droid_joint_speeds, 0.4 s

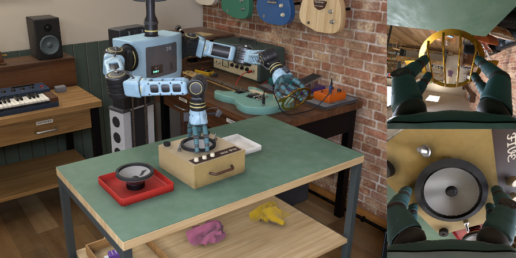R joints 80 42 -76 75 -99 94 -111, 574 -257 101, 0 0 -100, 79 -61 0, 112, tips 19 -76 124, 19 76 125, -19 76 125, -19 -76 125. L joints 75 38 -66 81 -125 49 123, 728 161 216, 78 -29 -56, 27 95 -12, 79, tips 19 48 131, 19 -47 131, -19 -47 131, -19 48 131. Torso joints 707. Base. Camera 1639 -1469 770, -62 70 -36, 75 66 -1

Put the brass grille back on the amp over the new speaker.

[0.04, 0.00, 0.01, 0.01, 0.02, 0.05, 0.01, 0.00, 0.000, 0.000, 0.000, 0.000, 0.000, 0.000, 0.000, -0.002, 0.000, 0.000, 0.000, 0.000, 0.00, 0.00, 0.00, 0.01, 0.01, 0.01, 0.00, 0.43, 0.000, 0.000, 0.000, 0.000, 0.000, 0.000, 0.000, 0.000, 0.000, 0.000, 0.000, 0.000, 0.000, 0.000, 0.000, 0.000]
